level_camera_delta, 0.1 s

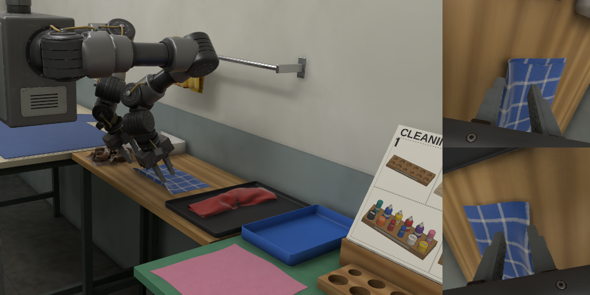R -143 538 1548, 39 87 31, -68 50 -54, 28. L -280 537 1721, 40 87 31, 68 -50 54, 30. Base. Camera 598, 1 27 96, 100 -5 0

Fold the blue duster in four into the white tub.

R500500500500500500503 L501500500500500500500 B500500500
